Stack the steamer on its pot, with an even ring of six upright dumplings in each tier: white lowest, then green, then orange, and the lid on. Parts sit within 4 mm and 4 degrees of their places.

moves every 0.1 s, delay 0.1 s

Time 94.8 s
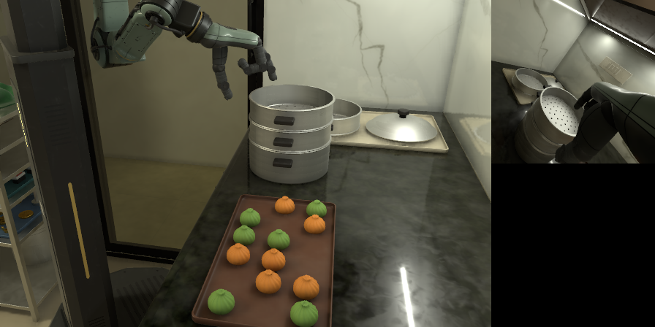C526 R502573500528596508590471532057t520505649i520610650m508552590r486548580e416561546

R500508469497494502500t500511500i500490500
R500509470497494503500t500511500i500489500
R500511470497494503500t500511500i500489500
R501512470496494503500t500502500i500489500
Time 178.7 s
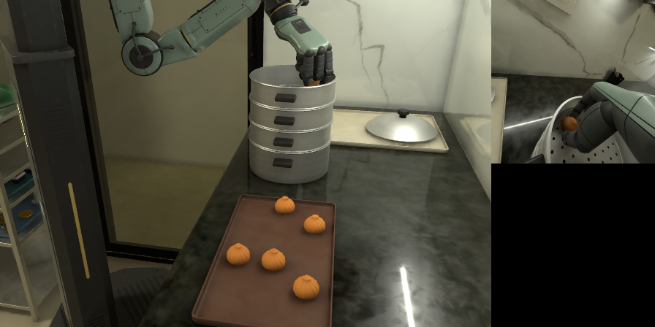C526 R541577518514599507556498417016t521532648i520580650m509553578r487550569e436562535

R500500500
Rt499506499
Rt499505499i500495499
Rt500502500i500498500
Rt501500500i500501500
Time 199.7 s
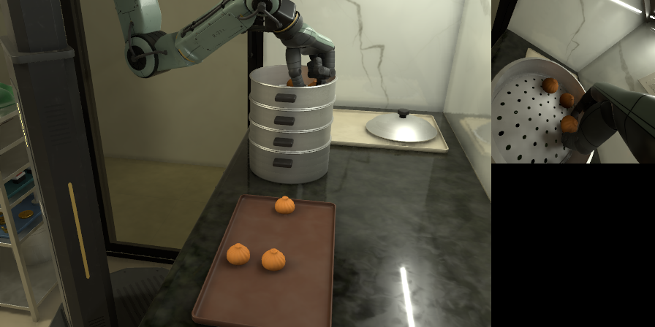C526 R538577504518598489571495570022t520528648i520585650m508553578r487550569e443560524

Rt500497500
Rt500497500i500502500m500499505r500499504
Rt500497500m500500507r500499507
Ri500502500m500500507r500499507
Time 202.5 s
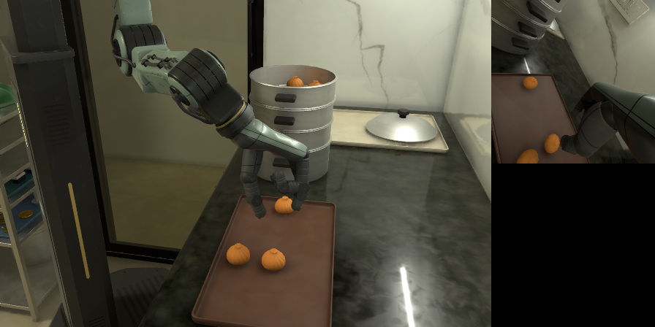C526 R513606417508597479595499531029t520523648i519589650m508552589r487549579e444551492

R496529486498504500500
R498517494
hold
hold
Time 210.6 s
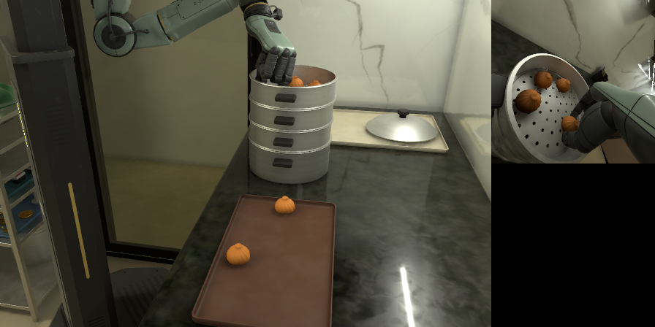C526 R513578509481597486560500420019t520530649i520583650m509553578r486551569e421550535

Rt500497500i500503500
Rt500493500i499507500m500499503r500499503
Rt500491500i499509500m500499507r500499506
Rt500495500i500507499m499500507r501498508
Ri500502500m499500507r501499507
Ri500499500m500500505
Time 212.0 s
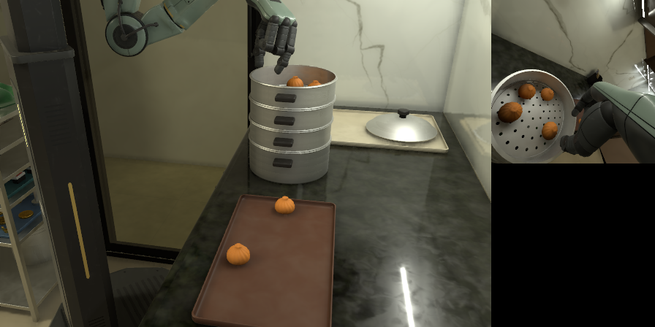C526 R512560503481597486559500419030t520522649i520590650m508552590r487548580e429550535

R491514451499503500500
R491521453499503499500
R492523455499503499500
R492525456498503499500
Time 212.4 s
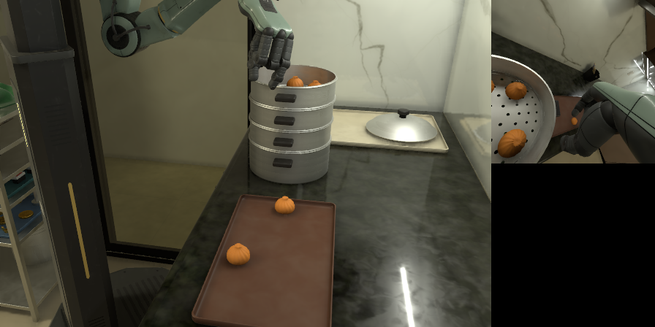C526 R508566481481597488555501417030t520522649i520590650m508552590r487548580e427550534

R492527456498503499500
R491529456499504499500
R491529457499504499500
R492530458498503499500
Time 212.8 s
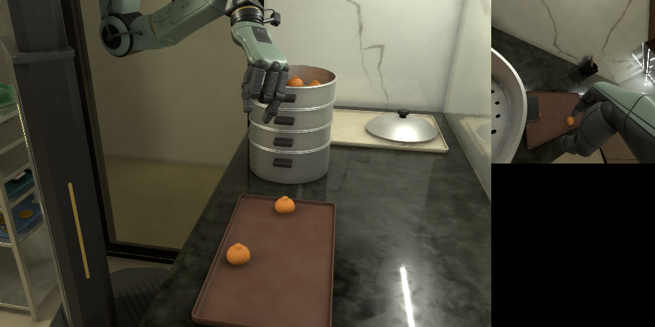C526 R505578462481597489551500414030t520522649i520590650m508552590r487548580e427550533

R493530458498503499500
R493531458498504499500
R492531459499504499500
R492532460499503499500
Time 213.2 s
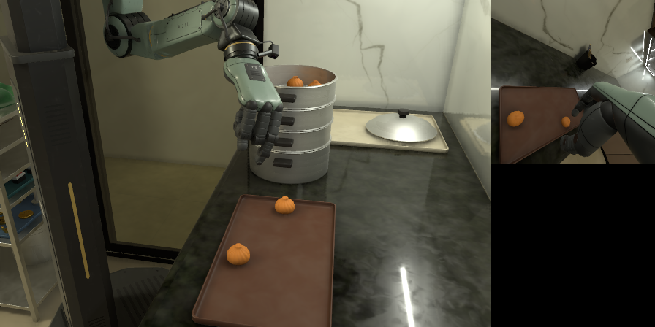C526 R502592443481598489546500411030t520522649i520590650m508552590r487548580e431549528

R493533460498503499500
R493533460
R493533463499502500500
R494530470499502500500
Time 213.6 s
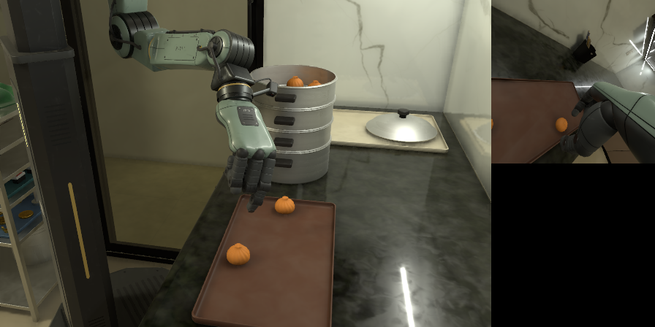C526 R499606425481598490542499409030t520522649i520590650m508552590r487549580e437548520

R495525478
R497514488499501499500
R499505497
hold
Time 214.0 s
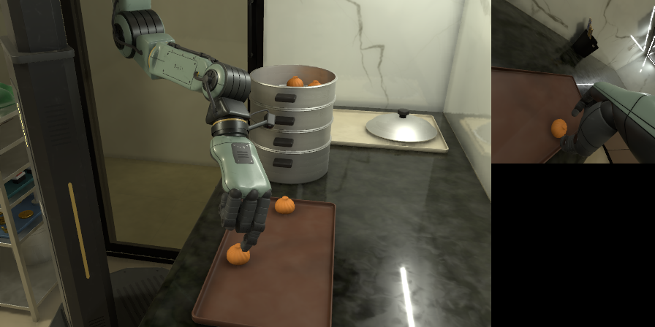C526 R497614417481598490540499409030t520522649i520590650m508552590r487548580e439547516

hold
R500512500499500500500
R500523500
R501522500
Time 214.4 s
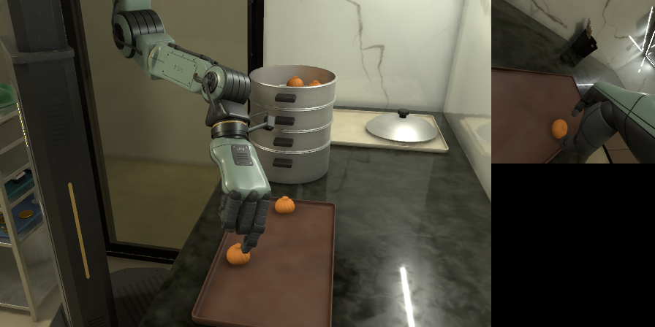C526 R497618417481598489540498409030t520522649i520590650m508552590r487548580e439547515

R501516500
R500509501
hold
hold
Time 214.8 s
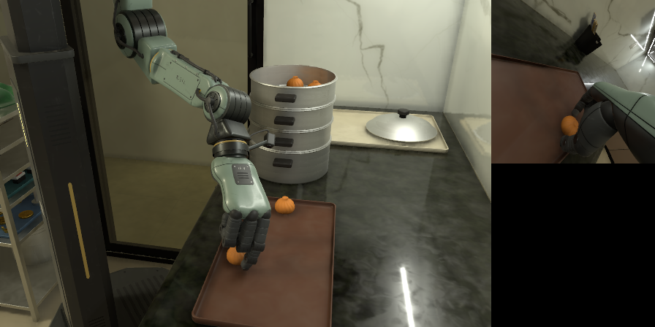C526 R497624417481598489540498409030t520522649i520590650m508552590r487548580e440546515

Rt500502500i500499500
Rt500505500i500495500
Rt499509500i500492500
Rt500511500i501489500
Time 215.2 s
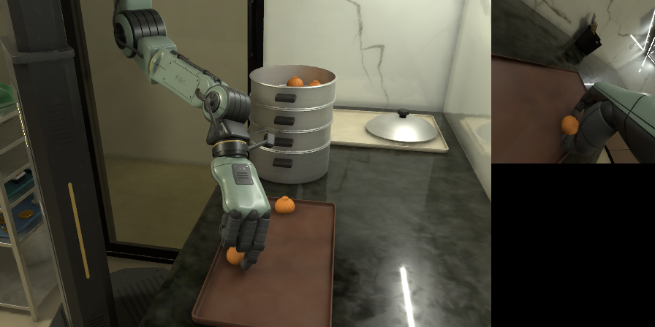C526 R497624417481598489540498409023t520527649i520586650m508552590r487548580e440546515

Rt500511500i501489500
Rt500502499i500497499m500500499
Rt501505498i501495498m500500496r500500497
Rr500500496
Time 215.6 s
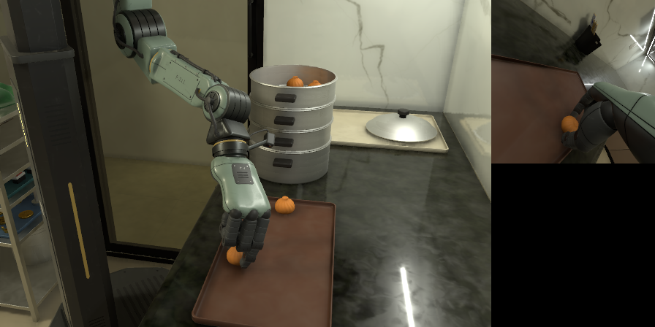C526 R497624417481598489540498409020t519528649i520584650m508552588r487549579e440546515

R500499500t501510498i501491499m500500496
R500492500m500500496r500500497
R500484501m500500496r500500497
R502474506500498500500
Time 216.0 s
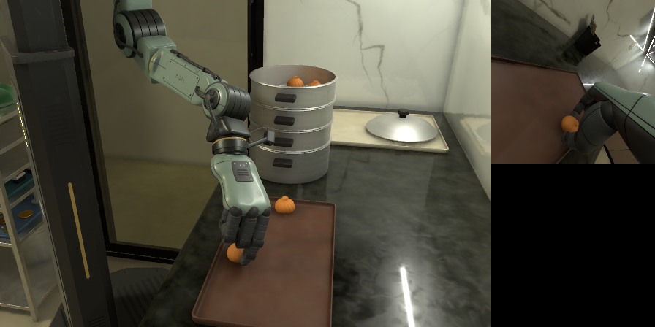C526 R497620417481598489540497409018t520530649i520582650m508552583r487549574e439547516

R504465513500496500500t500508499m500500496r500500497
R508461523500493500500
R510462533500490501500m500501497r500501497
R512463538500487500500
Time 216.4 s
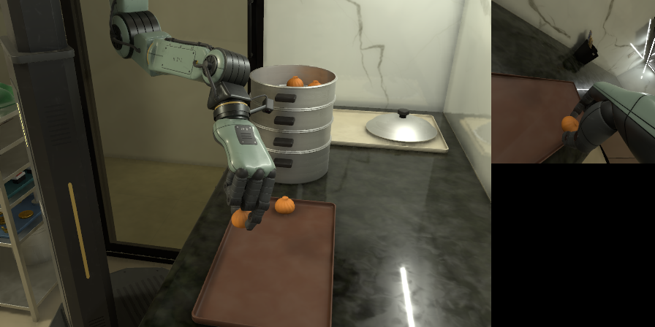C526 R500604427482597486550497413017t520531649i520582650m508553579r487549571e434548523

R513464540501486500500
R513465540501485501500r500502499
R513465540501484501500
R513466540501484500500
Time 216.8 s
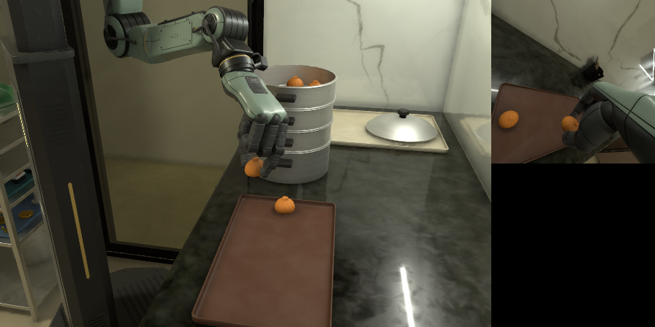C526 R506588445486597482568497427017t520531649i520581650m508553578r487551569e428549531

R513467541501484500500
R513468542502483500500
R514468543502483500500
R514469543501483500500
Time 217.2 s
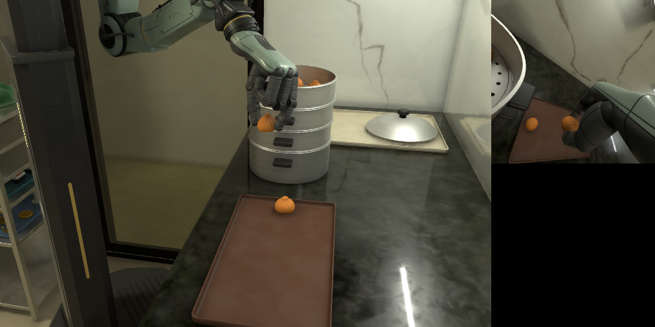C526 R512573463491597479585497447017t520532649i520581650m508553578r487551569e425550534

R514471543501484501500
R515472545501484501500
R516474546501485500500
R516480548502486500500
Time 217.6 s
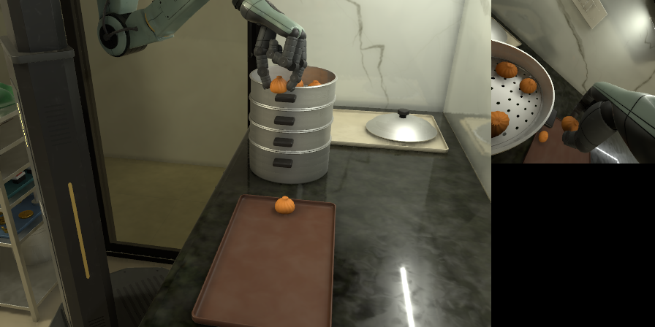C526 R519561483496597477595497468017t519532649i520581650m508553578r487551569e425550534

R515488547502488500500
R512504535501490500500
R508518522501493500500
R504515511501496500500
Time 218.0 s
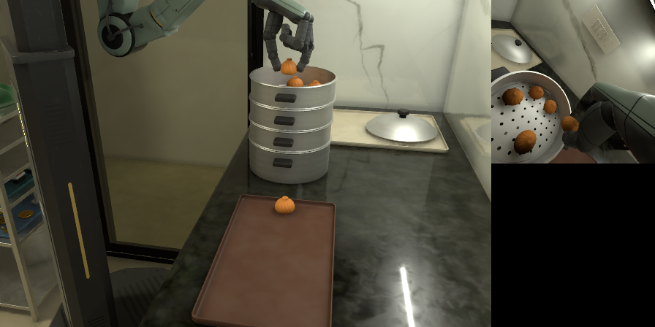C526 R524562499498597477599498483017t519532649i520581650m508553578r487551569e424550535

R501505503
Rt502506499
hold
R500502500
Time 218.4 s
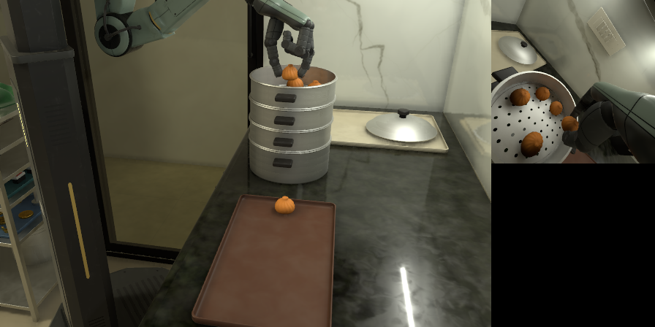C526 R524563499499597478599497484017t520531649i520581650m508553578r487551569e423550535

R500511500
R500520500
R500525500
R500527500
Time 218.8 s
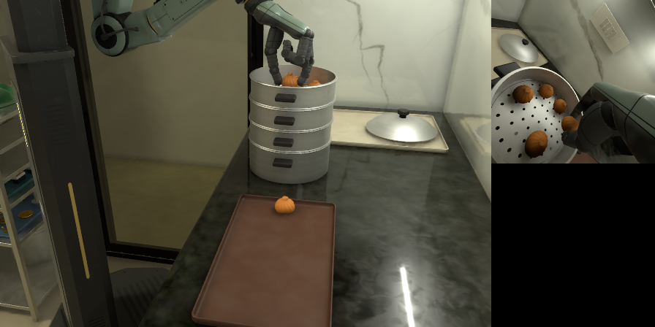C526 R524571499499598478599498484017t521531649i520581650m508553578r487551569e420550536

R500522500
R500514500
hold
R499502500
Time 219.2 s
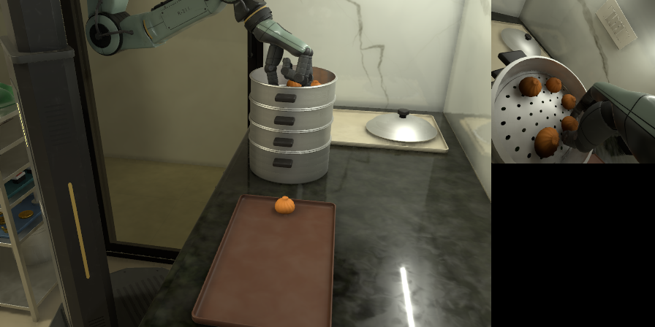C526 R524578499499598478599498484017t521531649i520581650m508553578r487551569e417549537

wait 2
Rt500505499i501495499
Rt500502500i500498500
Rt500499500i500501500
hold
Rt500499500i500501500
Rt500499500i500501500
Rt500497500i499503500
Rt500492500i499507500m500499503r500499503
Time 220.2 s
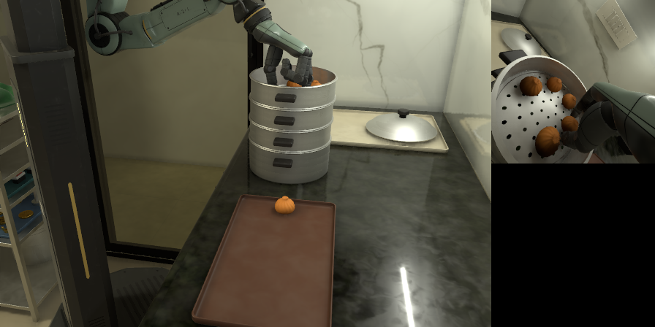C526 R524578499499598478599497484020t521530649i520584651m508553578r487551569e417549537

Rt499490499i499507499m500499507r500498506
Rt499491499i500504499m500500507r500499506
Rt499494500m500500507r500499506
Rt500501500m500500505r500499505
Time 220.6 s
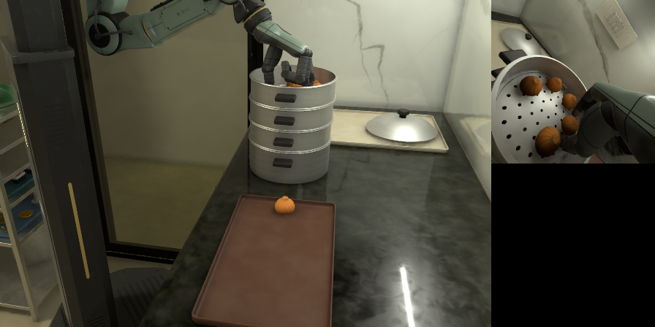C526 R524578499499598478599498484032t520520648i519590650m508553585r487550575e417549537

R500498500
R500488500t500504500
R500477500m500500501
R500465497501499500500
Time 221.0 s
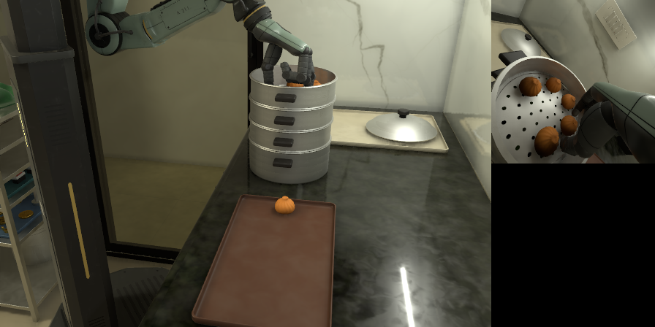C526 R524574499499597478599497484030t520522648i519590650m508552589r487549579e418550537

R500460492501498500500
R498472477501497500500
R497490462502495501500
R496506455502493501500
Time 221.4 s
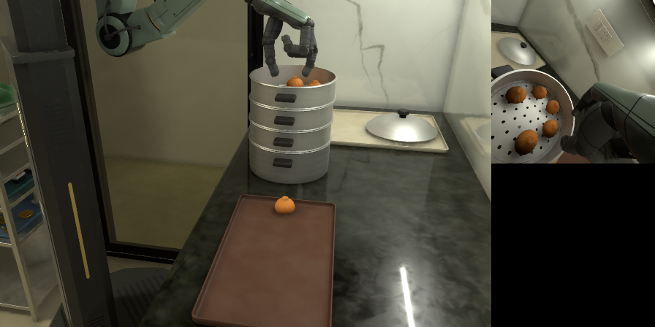C526 R523561492501598479599497488029t520523648i519590650m508552589r487549579e427550533

R496518454502492500500
R496528458502491500500
R496535464502491501500
R497540470502491500500
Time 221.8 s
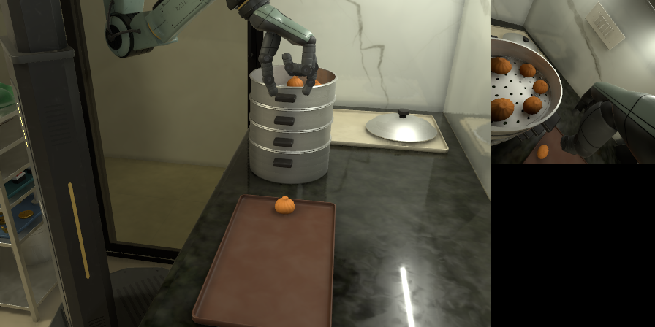C526 R522571473502599483600498502029t519523648i519590650m508552589r487549579e432549528

R497543474502490500500
R497546479502490500500
R498548484502491500500
R499549488502492500500
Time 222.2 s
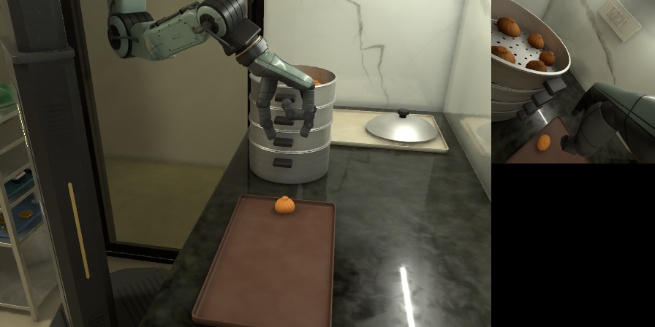C526 R521591462504599488599498517029t519523648i519590650m508552589r487549579e434548522

R499549492501493500500
R499543496501494500500
R499535499501496500500
R500521500500498500500
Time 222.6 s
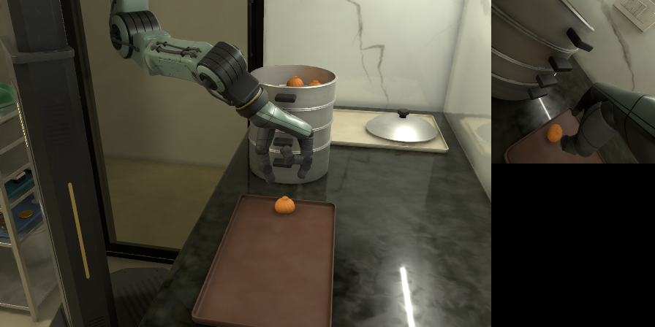C526 R520611459505600492596498527029t519523648i519590650m508552589r487549579e437547518

R500507501
hold
hold
R500512500
